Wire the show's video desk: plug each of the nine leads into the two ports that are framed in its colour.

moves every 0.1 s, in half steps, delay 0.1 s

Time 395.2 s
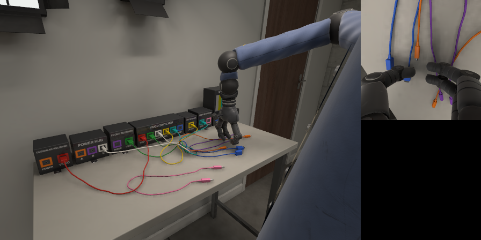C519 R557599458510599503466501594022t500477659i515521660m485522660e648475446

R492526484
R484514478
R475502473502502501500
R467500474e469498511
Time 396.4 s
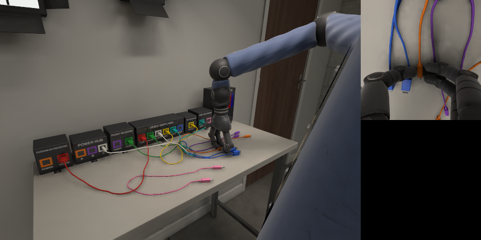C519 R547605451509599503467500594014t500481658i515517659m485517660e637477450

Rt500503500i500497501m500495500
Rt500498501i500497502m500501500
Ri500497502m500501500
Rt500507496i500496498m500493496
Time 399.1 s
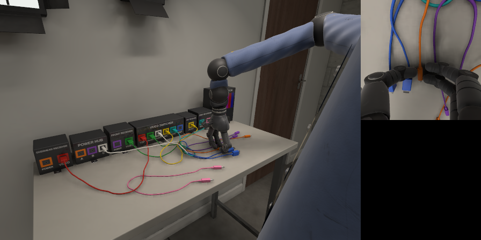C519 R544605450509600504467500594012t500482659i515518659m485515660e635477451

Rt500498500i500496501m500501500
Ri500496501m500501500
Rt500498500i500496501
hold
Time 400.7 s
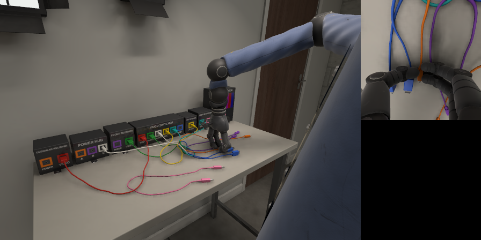C519 R544605450509599503467500594003t500485658i515509658m485512660e635477451

R500460497t500522485i500483491m500480489
R501448496e509478492
R501450496e506478492
R500460497e505482494
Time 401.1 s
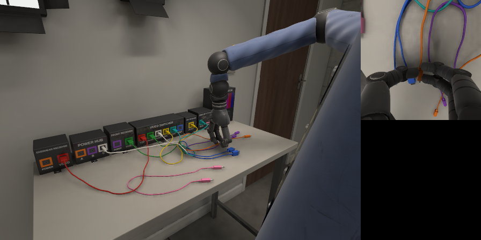C519 R545597450510599504467500594002t500485658i515509659m485512660e636474450

R498478499
hold
hold
hold
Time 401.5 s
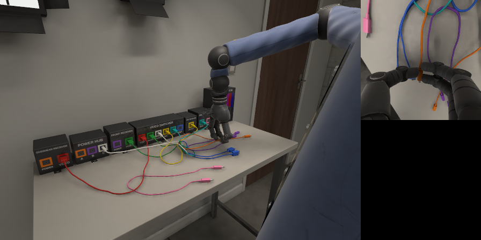C519 R544593450510599503467500594002t500485659i515508659m485512660e637471449

R482482491501492498500
R462464483500482500500e460460499
R436448475500472500500e438434497
R419442470500466500500e427438499
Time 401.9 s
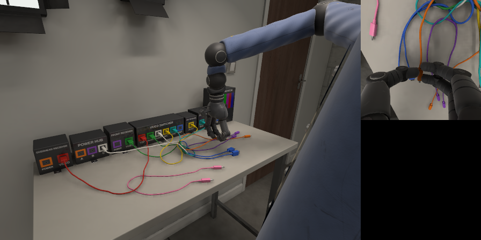C519 R539589449509599504459500591002t500485659i515508659m485512660e633467449

R404440463500460500500e416450500
R391440460497456500500e409456500
R384440457497454500500e403458498
R382440459499454502500e401460493
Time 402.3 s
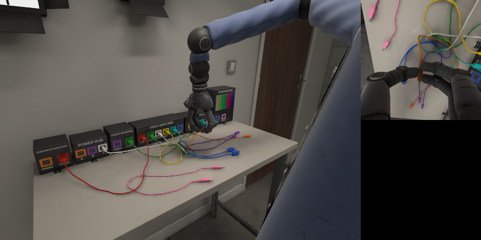C519 R518577441508600506434501575002t500485659i515508659m485512660e614454449

R382446456499454502500t500523484i500483489m500480488e403464490
R382452456499454502500e403468488
R379462456499452502500e398474484
R375470455498452503500e395480481
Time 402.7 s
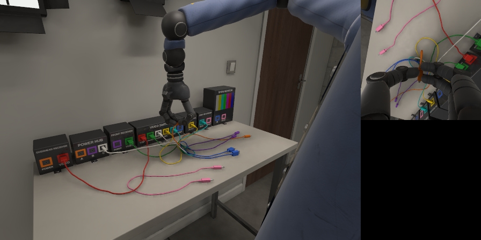C519 R493566433505600507412501548002t500485659i515509659m485512660e592445446

R375486455496452502500e392490479
R372496456497450500500e388498478
R373510454499450502500e386508477
R373520454499452502500e387516475
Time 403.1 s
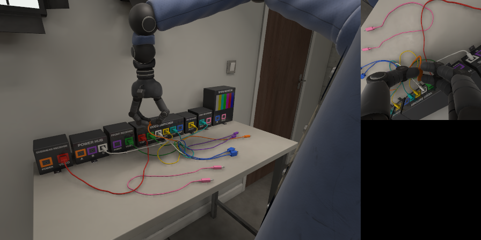C519 R466565424503600506401502514002t500485659i515509659m485512660e567441440

R379534456498452503500e389524474
R382546459498454503500e391532470
R384550460499454502500e391538468
R385556458499454502500e393560472
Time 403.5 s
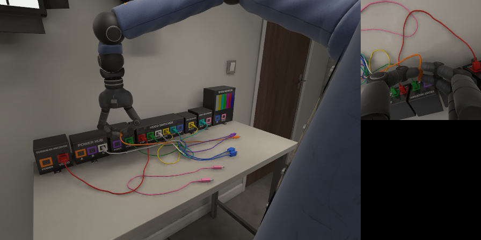C519 R441573415501600505402501479002t500485659i515509659m485512660e543444433

R386556461499456502500e396560467
R392560469499460502500e402552459
R409558487500468503500
R428558504500478503500
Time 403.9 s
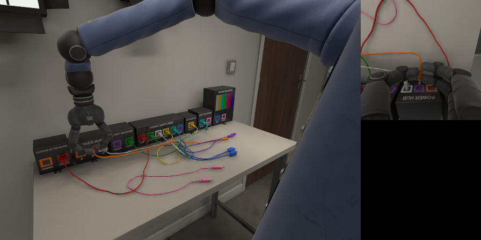C519 R417585407500600503413501450002t500485659i515509659m485512660e519455424

R454548517500488503500
R472534519
R489518514
hold
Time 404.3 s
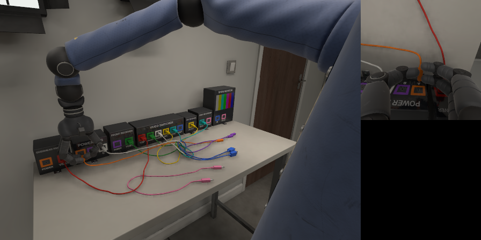C519 R408595410499600502418501443002t500485659i515509659m485512660e509463420

hold
hold
hold
hold
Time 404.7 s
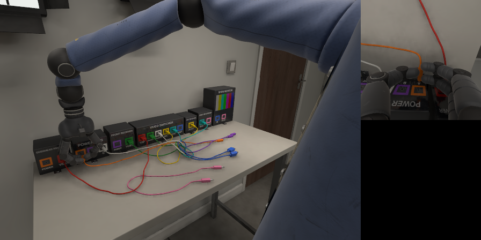C519 R408595411498600503418500443002t500485659i515509659m485512660e509464420

hold
R500500500
hold
hold
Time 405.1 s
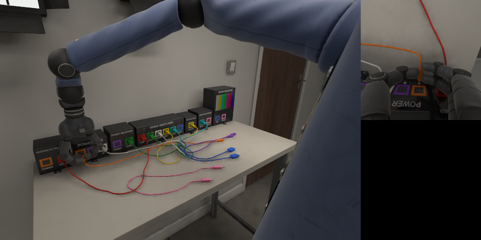C519 R408595411498600503418500443002t500485659i515509659m485512660e509464420

hold
R495494503
R491492511502502501500
R489492514
R490494513502502501500
